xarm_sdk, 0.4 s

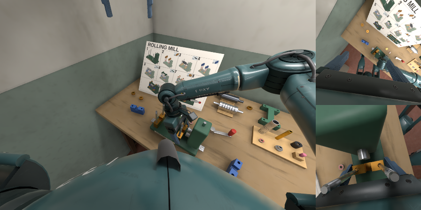R 338 -88 38, -22 -37 -90, -86 51 0, 90. L 510 117 426, 0 1 -100, 0 -100 -1, 110. Base. Head 4 48. Camera 108 5 473, 67 5 -74, 7 -100 0
right.set_servo_cartesian([338.5, -87.6, 38.1, 179.9, -25.7, -120.4])
right.set_gripper_position(694)
left.set_servo_cartesian([509.5, 117.1, 425.8, -179.6, 0.0, 0.0])
left.set_gripper_position(850)
base.move(0.0, 0.0, 0.0)
head.move(3.9, 48.1)

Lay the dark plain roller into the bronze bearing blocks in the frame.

right.set_servo_cartesian([338.4, -87.6, 54.1, 179.9, -25.7, -120.3])
right.set_gripper_position(695)
left.set_servo_cartesian([509.6, 117.1, 425.7, -179.6, 0.0, 0.0])
head.move(3.9, 47.9)
